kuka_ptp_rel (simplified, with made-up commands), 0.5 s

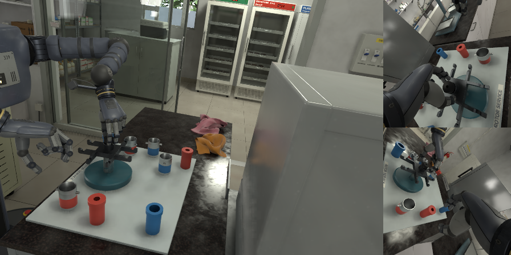R joints 33 64 -19 115 84 -61 -26, 525 -269 228, 34 6 -94, 53 81 24, 47, tips 15 16 124, 23 77 125, 6 77 125, -10 40 66, -21 40 59. L joints 98 29 -103 107 67 -52 49, 525 -1 173, 0 0 -100, -77 64 0, 43, tips 15 -18 124, 23 -75 126, 7 -76 125, -10 -40 66, -22 -40 58. Torso joints 685. Camera 935 -724 599, -16 90 -40, 97 23 13

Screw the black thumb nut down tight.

R: PTP_REL {A1 0.23, A2 -0.03, A3 -0.03, A4 0.07, A5 -0.03, A6 -0.19, A7 0.17}
L: PTP_REL {A1 -0.15, A2 -14.50, A3 1.23, A4 -3.75, A5 -5.46, A6 -36.33, A7 55.72}
L: SET_little({little_x 0.9, little_y 1.1, little_z 1.4})
SET_torso({t1 -1.0})
